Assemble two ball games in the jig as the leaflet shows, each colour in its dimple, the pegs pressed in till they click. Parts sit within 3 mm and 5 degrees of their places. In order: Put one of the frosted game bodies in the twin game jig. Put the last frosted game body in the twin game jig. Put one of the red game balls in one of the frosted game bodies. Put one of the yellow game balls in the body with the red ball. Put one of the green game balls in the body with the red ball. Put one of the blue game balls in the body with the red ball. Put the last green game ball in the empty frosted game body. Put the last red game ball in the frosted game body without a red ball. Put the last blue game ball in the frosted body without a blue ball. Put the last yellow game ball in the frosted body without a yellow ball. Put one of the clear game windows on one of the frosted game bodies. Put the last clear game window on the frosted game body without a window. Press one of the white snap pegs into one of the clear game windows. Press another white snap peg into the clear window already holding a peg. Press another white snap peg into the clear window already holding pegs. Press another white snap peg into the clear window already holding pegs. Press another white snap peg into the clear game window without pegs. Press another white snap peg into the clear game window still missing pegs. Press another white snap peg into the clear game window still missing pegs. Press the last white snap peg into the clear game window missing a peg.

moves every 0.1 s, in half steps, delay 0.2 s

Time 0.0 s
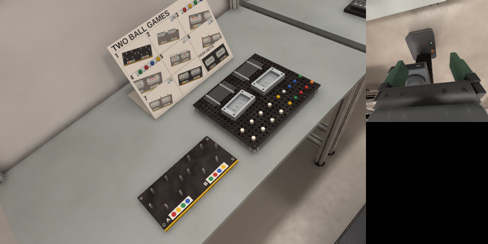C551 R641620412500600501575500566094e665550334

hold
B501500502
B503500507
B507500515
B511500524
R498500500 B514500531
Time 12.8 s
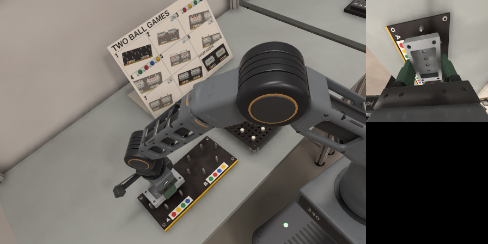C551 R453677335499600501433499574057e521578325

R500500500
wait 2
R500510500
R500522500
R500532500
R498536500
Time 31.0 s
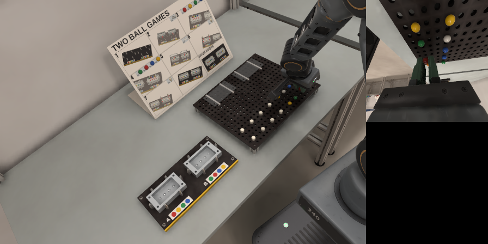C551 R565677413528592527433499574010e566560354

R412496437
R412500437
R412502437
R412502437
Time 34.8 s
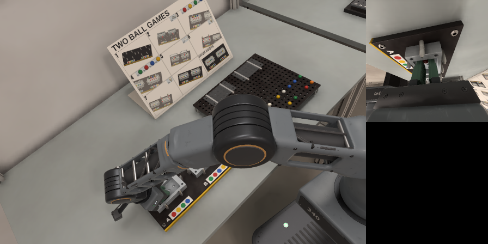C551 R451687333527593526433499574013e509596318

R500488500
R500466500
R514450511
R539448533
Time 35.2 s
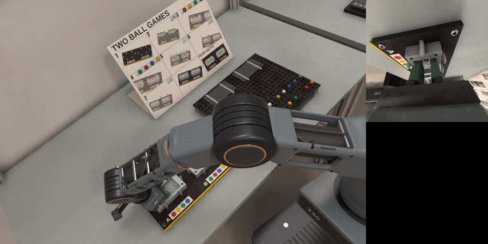C551 R451685333527593526433499574017e509594318

R562458552
R576476563
R581492567
R583498569
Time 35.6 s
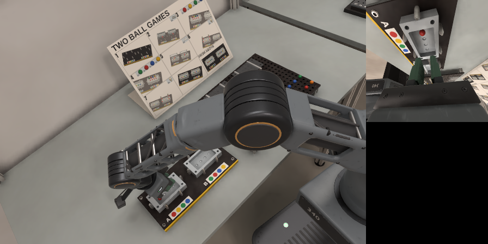C551 R460675340527593526433499574017e518581322

R583498569
R583498567
R585500567
R585500569
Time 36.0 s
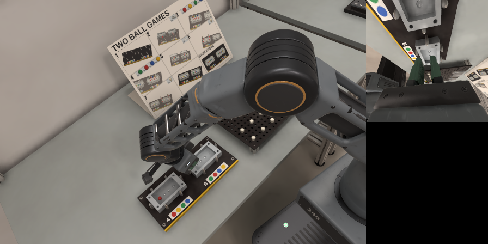C551 R478675355527593526433499574017e527571329

R583498569
R583498569
R583500567
R583500567
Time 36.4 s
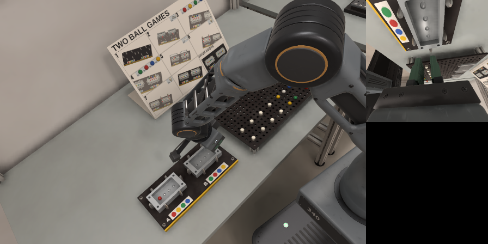C551 R497675370527593526433499574017e536566336

R583498569
R583498569
R583500569
R583500569
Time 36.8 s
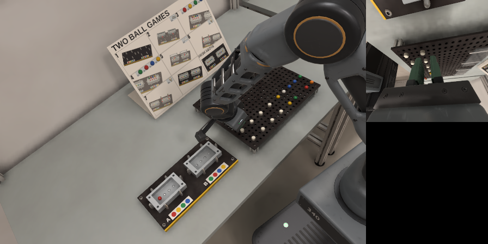C551 R515675385527593526433499574017e545563342

R581500569
R583500569
R581500567
R578502565
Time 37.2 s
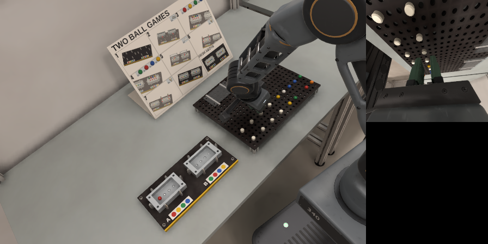C551 R533675399527593526433499574017e554562349

R564510556
R541518539
R521518521
hold
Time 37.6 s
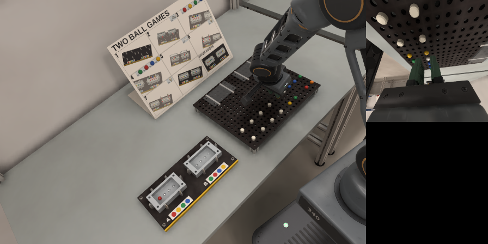C551 R548676412527593526433499574017e559563355

R502502502
hold
hold
R498510500
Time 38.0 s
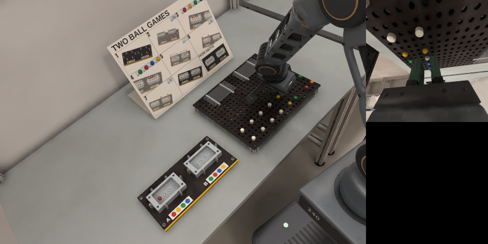C551 R550678413528592526433499574017e559564357

R498520500
R500524500
R500520500
R500512500
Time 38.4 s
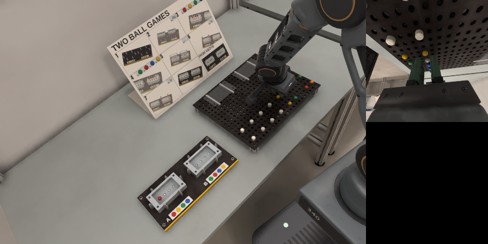C551 R550681413528592526433499574017e558566359

hold
hold
hold
R500500500500502500491
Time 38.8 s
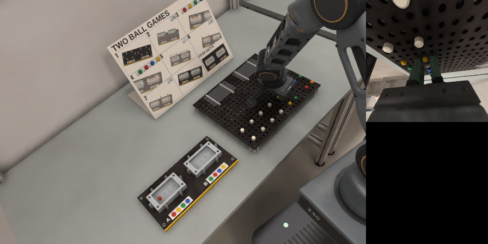C551 R550683413528592526433499574017e557567360

hold
hold
hold
hold
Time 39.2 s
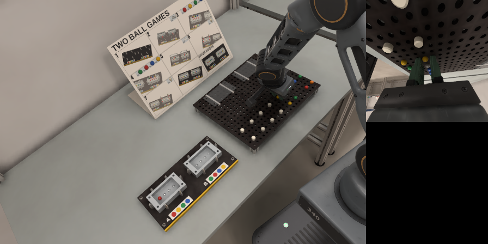C551 R550683413528592526434499575011e557567360

hold
R498488498500500500497
R494466494
R475456479
R448462458
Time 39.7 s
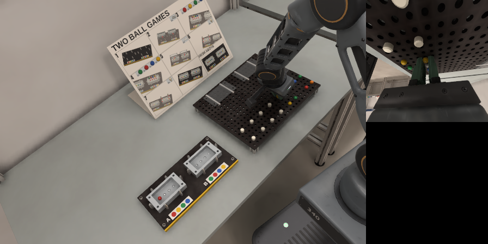C551 R549681413528592526434499575010e558565358

R426476441
R417488433
R417498431
R415502431
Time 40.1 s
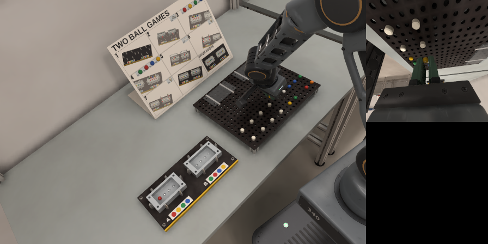C551 R537674403528592526434499575010e554561349

R415502429
R415502429
R413502431
R413502431
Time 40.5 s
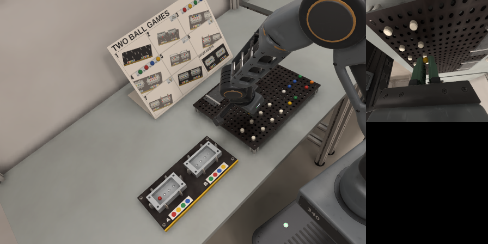C551 R519674388528592526434499575010e545562342

R413502429
R413500429
R415502431500498500500
R415502431
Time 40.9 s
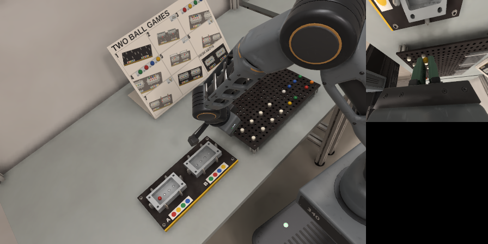C551 R501674373528592526434499575010e536566336

R413502429
R413502431
R415502431
R415502431
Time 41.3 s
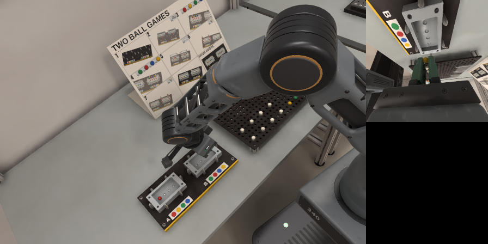C551 R482674358528592527433499574010e527572329

R415504431
R415510431
R428526441
R448550458
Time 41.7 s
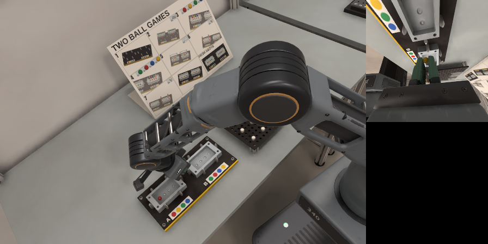C551 R464675344528592527433499574010e517582322

R471556477
R488548492
R498530500
hold
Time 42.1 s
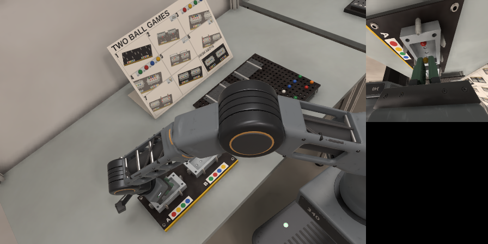C551 R454684335528592526433499574010e510592319

hold
hold
hold
R500500500500500500507
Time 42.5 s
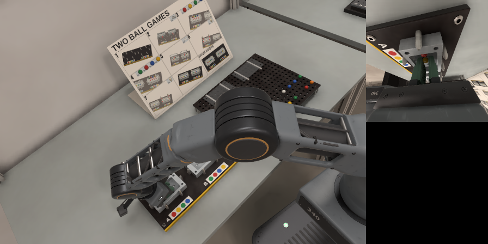C551 R454687336527593526433499574010e510593319

hold
hold
hold
R500496500
R500478500
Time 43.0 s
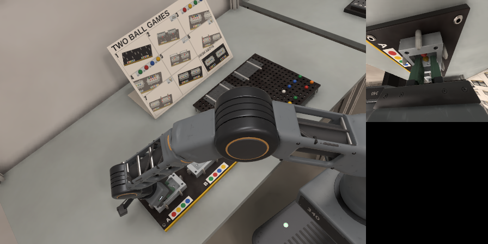C551 R454687336527593526433499574017e510593319

R506458504498500502500
R531456523496500504500
R560466542492500506500
R578480553490500510500
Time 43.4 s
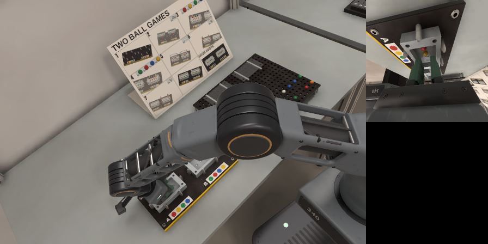C551 R455681336526593526433499574017e514586320

R584488557490500512500
R586494557488500512500
R586496557488500512500
R588496559486500513500
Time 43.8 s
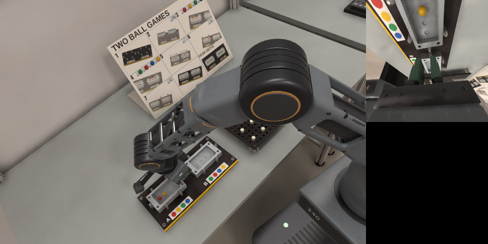C551 R472677348519596519433498574017e526572328

R586496559486500513500
R586496559487502515500
R586496557487502515500
R586496557487500515500
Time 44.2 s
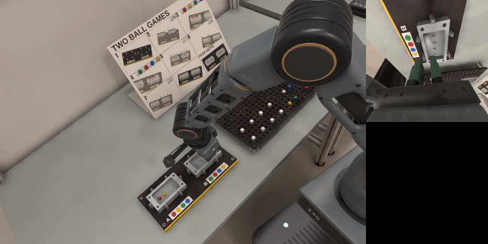C551 R491677360509599509433499574017e540563335

R584498559487500515500
R584498559487500515500
R586496559487500515500
R586496557487498515500
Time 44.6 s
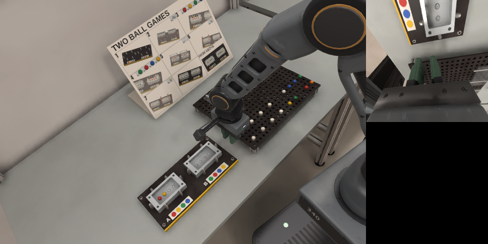C551 R510676373497600499434499575017e552559342

R586498559487498515500
R584498559487500515500
R586498557487500515500
R586498557488498512500
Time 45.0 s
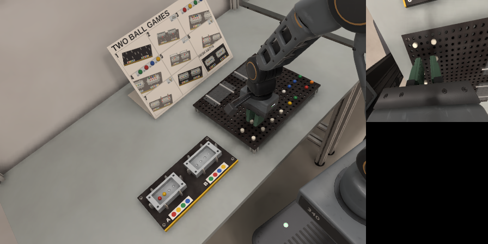C551 R528675385485598488434499575017e562559349

R586500559488498510500
R582502557490500508500
R576506553492500508500
R555514538494500506500
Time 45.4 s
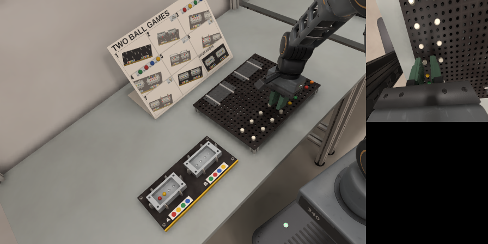C551 R547675398476595479433499575017e572562358

R533522523
R514516509
R504506504500498500500
hold
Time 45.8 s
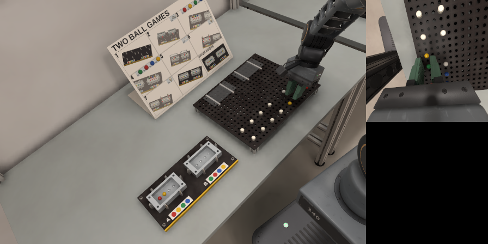C551 R558678405472593476434499575017e576566365

hold
hold
hold
hold
R500510500
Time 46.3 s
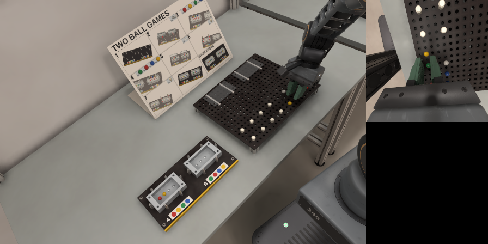C551 R558678405472593476433499574017e576566365

R500518500
R500522500
R500522498500502498500
R500514498
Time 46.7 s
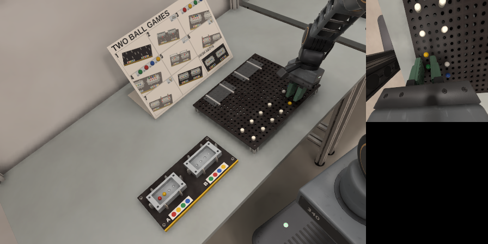C551 R558682405472593476433499574017e576568367

R500504500500500500500
hold
R500500500
R500500500500500500491
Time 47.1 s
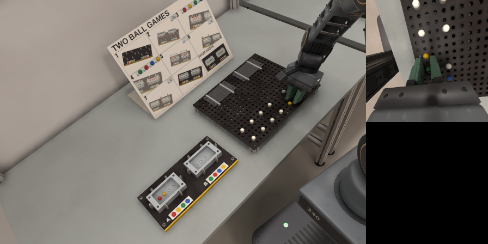C551 R558683405472593476434500575017e576569368

hold
hold
hold
R498496500
R496480496500500500497
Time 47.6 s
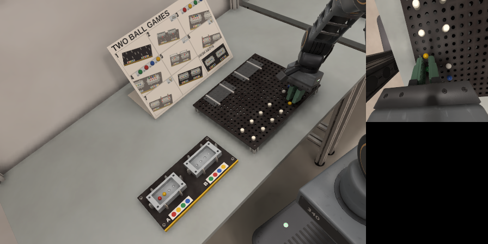C551 R558683405472593476434500575010e576569368

R488462490
R463458475
R436466458
R422480447
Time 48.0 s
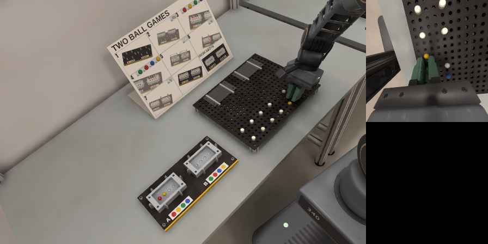C551 R556678404472593476434500575010e574565363

R416492443
R414498441
R414500441
R414500441
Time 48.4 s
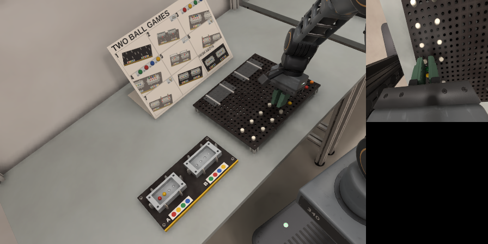C551 R539674392473593476433500575010e567561355

R412500441
R412500441
R414500441
R414500441
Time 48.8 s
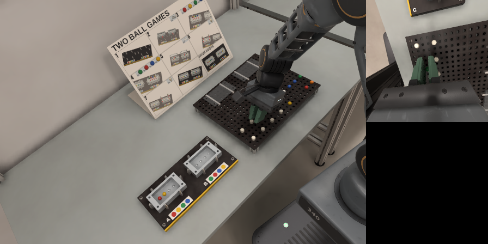C551 R520674380473593476433500575010e559560349

R414500441
R412500441
R412500441
R412500441
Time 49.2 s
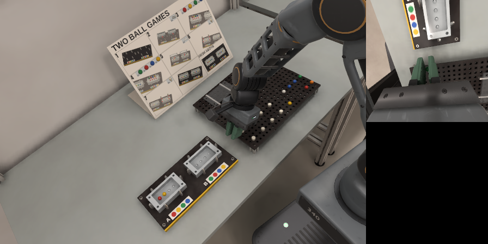C551 R501674367473593476433500575010e550561344

R412500441
R412500441
R412500441
R412502441
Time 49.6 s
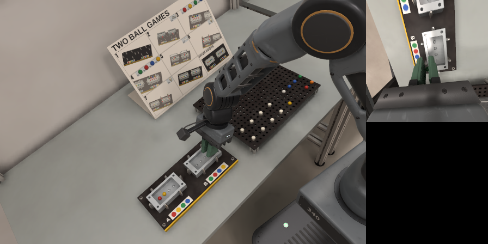C551 R483674354473593476433500575010e541563338

R412502441
R412508443
R416518445
R438538458
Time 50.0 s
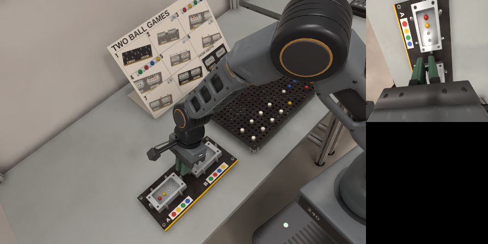C551 R464675342472593476433500575010e531569333

R463554475
R482552491
R494538498
R500518500
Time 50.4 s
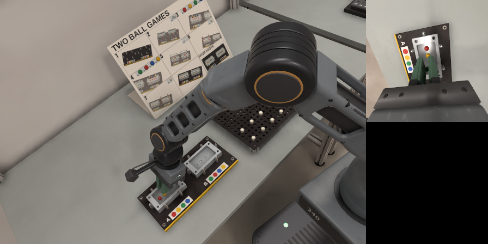C551 R453683334472593475433500575010e522577331

R502506500500498500500
hold
hold
hold
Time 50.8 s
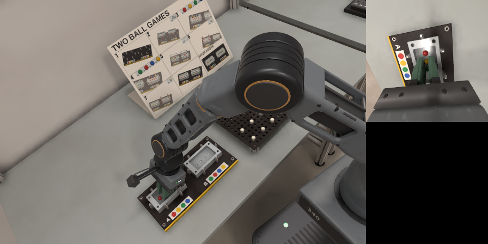C551 R452687334472593475433500574010e521579332

hold
hold
R500500500500500500507
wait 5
R500488500
